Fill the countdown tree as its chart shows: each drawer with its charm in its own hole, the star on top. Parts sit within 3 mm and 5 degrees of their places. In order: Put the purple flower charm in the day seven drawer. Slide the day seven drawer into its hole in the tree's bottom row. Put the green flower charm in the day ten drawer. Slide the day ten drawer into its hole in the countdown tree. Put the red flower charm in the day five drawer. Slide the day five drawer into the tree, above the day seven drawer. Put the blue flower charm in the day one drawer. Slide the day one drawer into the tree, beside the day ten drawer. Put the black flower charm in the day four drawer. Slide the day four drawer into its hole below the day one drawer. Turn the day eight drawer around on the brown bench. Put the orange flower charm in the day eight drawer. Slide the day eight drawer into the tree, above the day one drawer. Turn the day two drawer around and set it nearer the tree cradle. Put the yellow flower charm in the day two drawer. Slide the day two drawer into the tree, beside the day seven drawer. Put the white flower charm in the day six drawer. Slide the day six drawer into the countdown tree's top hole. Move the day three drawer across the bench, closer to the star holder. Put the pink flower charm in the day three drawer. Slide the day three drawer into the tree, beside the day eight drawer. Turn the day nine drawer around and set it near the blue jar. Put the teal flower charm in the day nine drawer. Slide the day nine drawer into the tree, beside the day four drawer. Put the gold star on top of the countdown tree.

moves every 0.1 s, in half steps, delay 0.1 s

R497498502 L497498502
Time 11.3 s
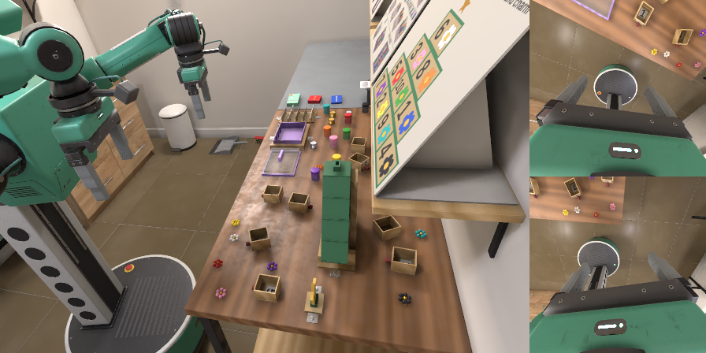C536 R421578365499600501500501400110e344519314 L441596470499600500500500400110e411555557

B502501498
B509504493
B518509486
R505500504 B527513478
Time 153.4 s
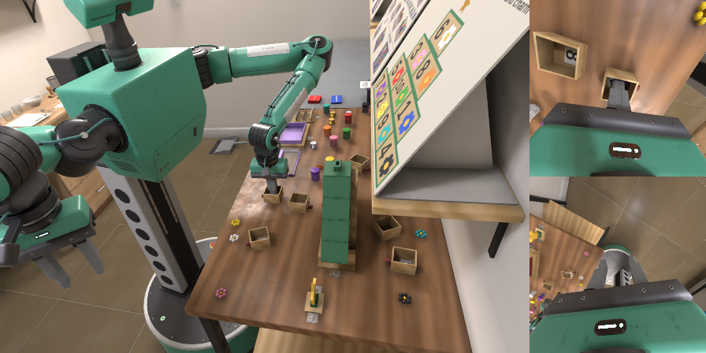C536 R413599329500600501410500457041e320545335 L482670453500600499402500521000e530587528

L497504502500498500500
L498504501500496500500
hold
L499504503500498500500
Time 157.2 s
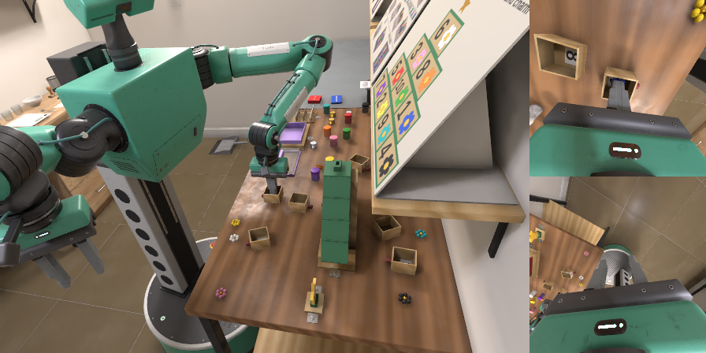C536 R413599329500600501410500457041e320545335 L482670453500600500403500524000e530586528

hold
L498498501500504500500
L499498503500504500524
hold
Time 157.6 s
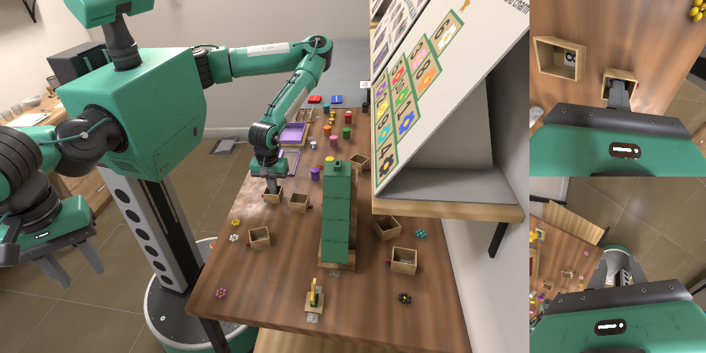C536 R413599329500600501410500457041e320545335 L482670453499600500403500526000e530586528

hold
hold
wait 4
Re502518489
Re503544476
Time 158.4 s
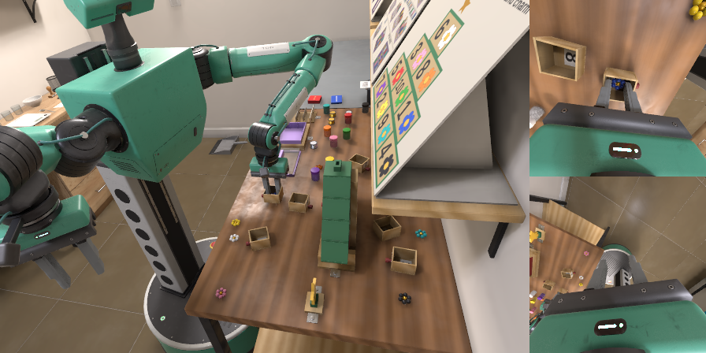C536 R413599329500600501410500457041e320545335 L482670453499600500404500527024e530586528

Re506560470
Re508566468
Re512562471
R498498504e514556474
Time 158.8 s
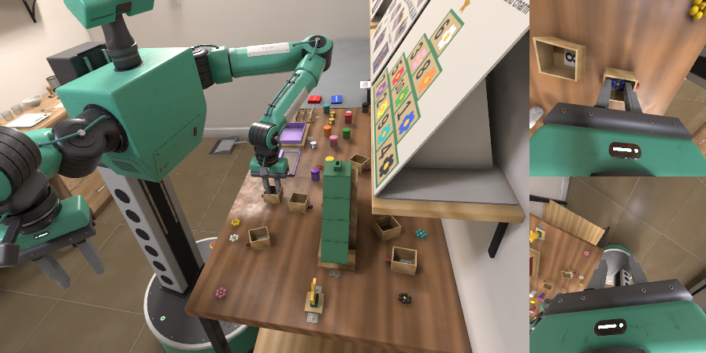C536 R413599329500600501410500457041e321557330 L482670453499600500404499527024e530586528

Re516550477
Re516546480
Re515540483 Le498494494
Re514532486
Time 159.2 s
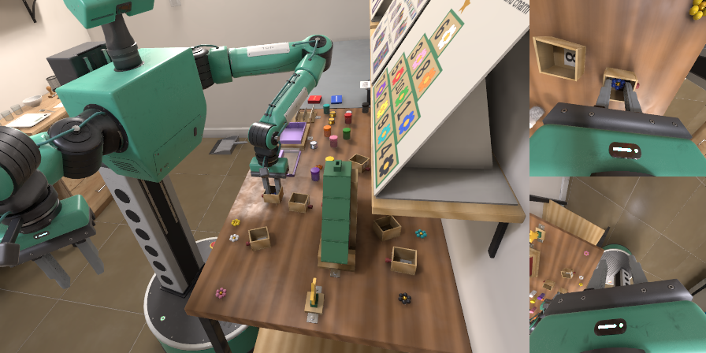C536 R413599329500600501410500457041e323567326 L482670453499600500404500527024e530586528

hold
hold
hold
R504510507499496498525 L499482503499500498500
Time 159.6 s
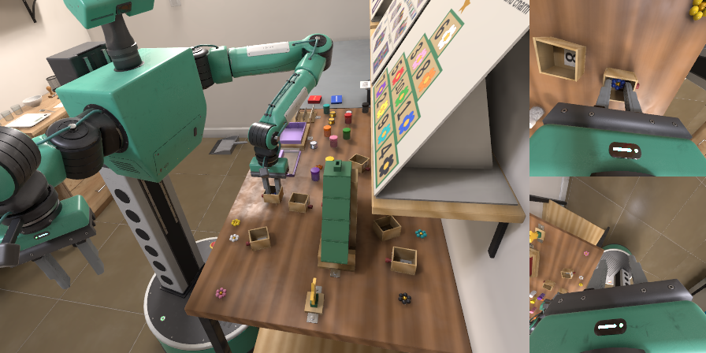C536 R413599329500600501410500457041e325571324 L482670453499600500404500527024e530585528

R513524513495492496500 L501462504
R531548525492488496500 L510452515499492498500
R550570536492486496500 L521450532500482500516
R569578543492486496500 L540448557500470500500
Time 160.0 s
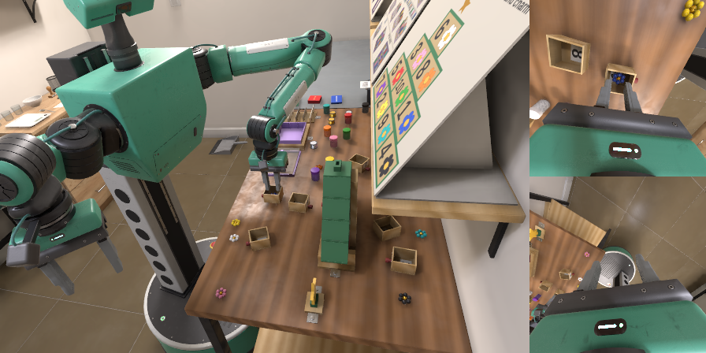C536 R417605331502600498412500452066e326572324 L483663454501600499403501525024e530581530

R580574548492486496500 L555448579500458500500
R589564551492486496500 L561448592500450500500e463468635
R593554553491486494500 L560446594500446500500e450470631
R599546555491484494500 L557448597500440500500e439480632
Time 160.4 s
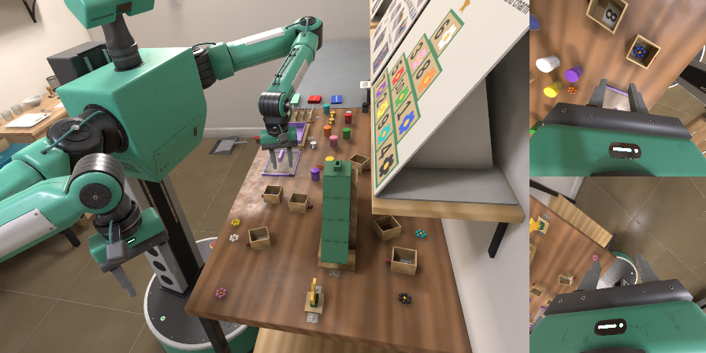C536 R434621341505600493418500443066e345584314 L494652470501600499400501495040e524575555

R601538555493484493500e644576486 L551450598500436500500
R604530558493484493500e642556497 L542452599501434502500
R603526564492484491500e631530502 L533454603503432501500
R599526569492482491500e626512510 L524458609502434499500
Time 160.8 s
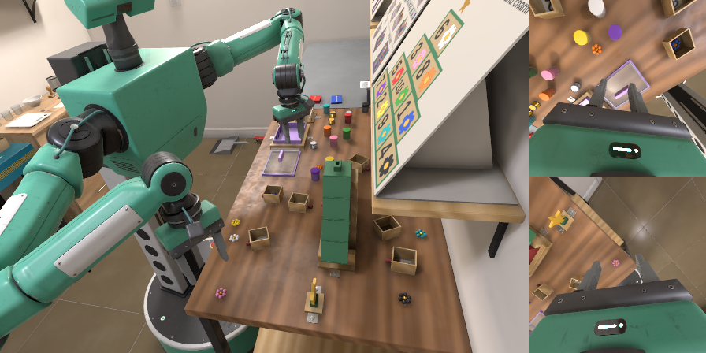C536 R453629352510599488424500435066e375601310 L504642488501600499410500456040e509572583

R593524575492480491500e623514519 L520458614502438499500
R586522582492480491500e619508524 L517458616502444499500
R576524589492482488500e612504531 L516460614500450500500
R564524597492482488500 L515462610501456502500
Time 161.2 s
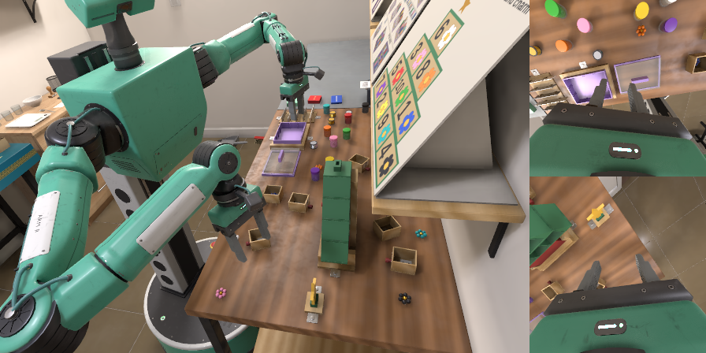C536 R475636368518597484434500425066e403604314 L509633512501600500441500419040e486578605

R551526605493480490500 L513466599503464501500
R535528611496482491500e597500548 L509474575502474499500
R519528612496484491500e591494550 L505484547502486499500
R504526615495484489500e588504560 L502492521503494501500
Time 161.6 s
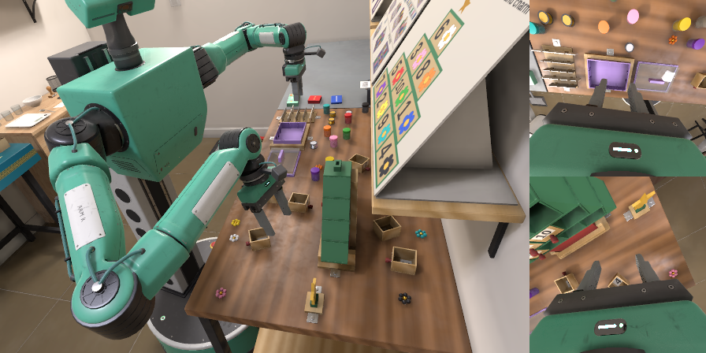C536 R489642393528594482446500416066e426606324 L512625536500600499470499404040e466586616

R494528617496484491500e585500563 L501496504
R485528615497484492500e584488569
R478528615497486492500e584484576
R471528615497486492500e585474585
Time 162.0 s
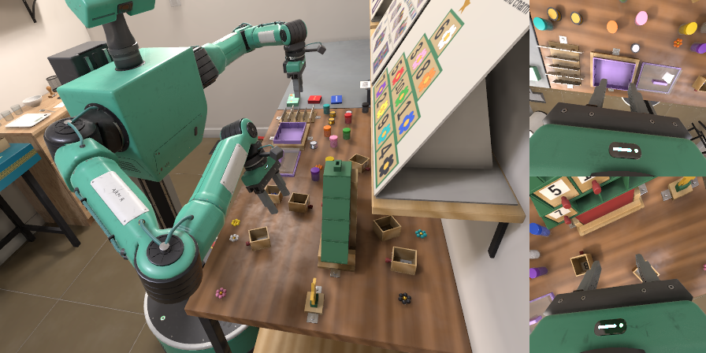C536 R488649419537591482457500410066e446605338 L513624539500600500473500404040e464587616

R469528612497486492500e580476591
R465528607497486492500e574474600
R466524597500488493500e559486596
R473518571500490493500e542484578
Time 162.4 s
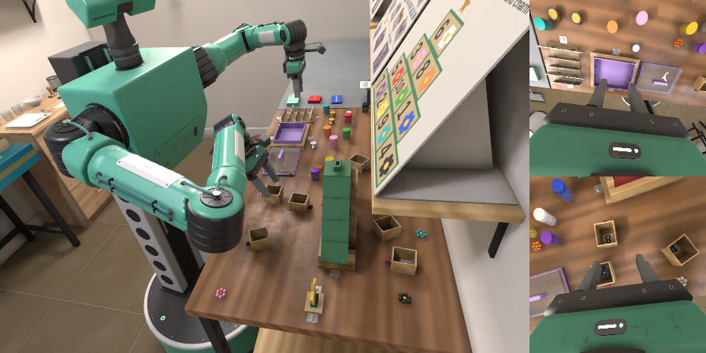C536 R481655444544588484466500406066e463600360 L513624539500600501473501404040e464587616

R480512542499492496500e527478552
R489504519e514482524
R495500503500498500500e504488507
Re501496497
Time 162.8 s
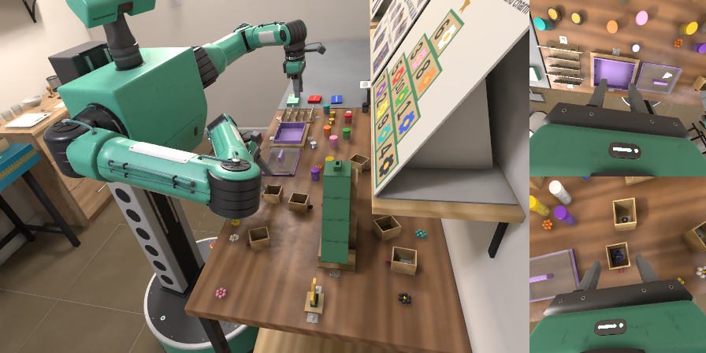C536 R477658455548587486472500404066e470596372 L513624539500600501473501404040e465587616

hold
hold
hold
hold
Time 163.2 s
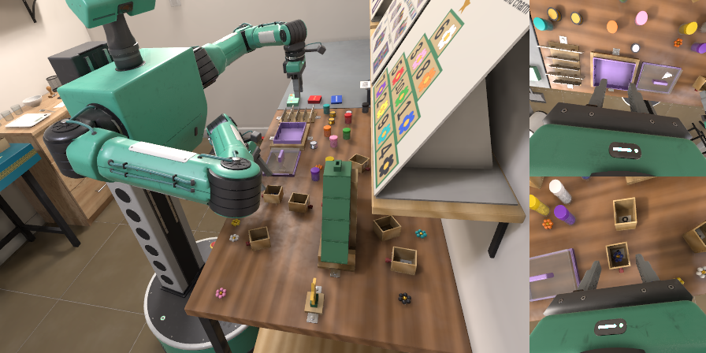C536 R477658454548587486472500404066e470595372 L513624539500600501473500404040e465587616

L496498498
R498500497 L495496496
L495496496
R496498498
hold
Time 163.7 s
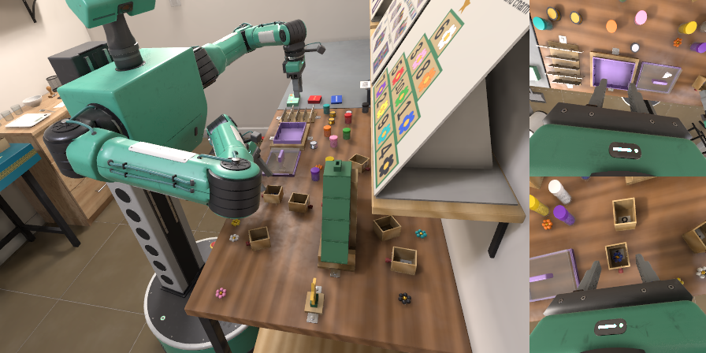C536 R477658454548587486472500404066e470595372 L512624539500600501473501404040e465587616

hold
R496512501
R493526500
R493538500500498500500
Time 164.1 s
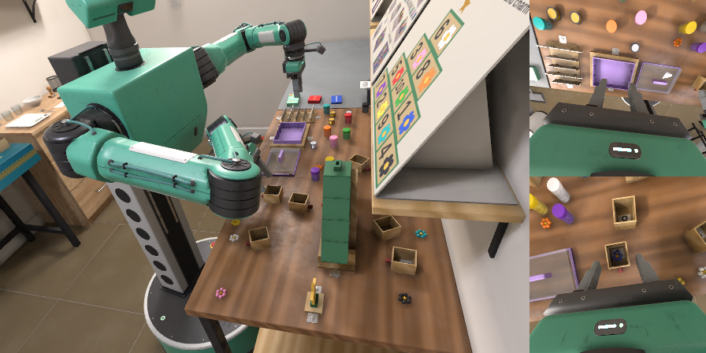C536 R477660454548587486472500404066e470596372 L512624539500600501473501404040e465587616

R494544502
R496538501
R496526501
hold
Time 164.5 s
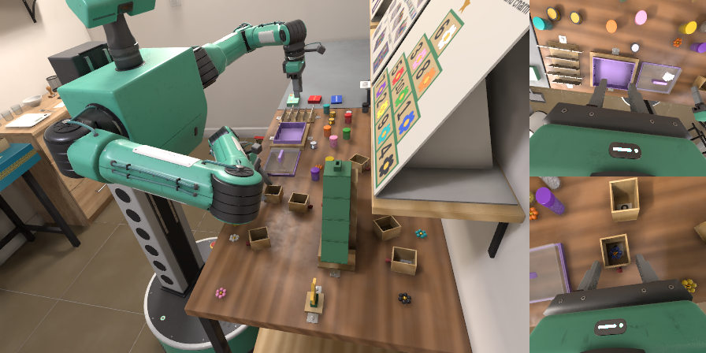C536 R476669455548587487473500404066e470601373 L512624539500600501473501404040e465587616

R498502497500500500460
R498500497500500500460
R499498498500500500460
R497498499500500500490
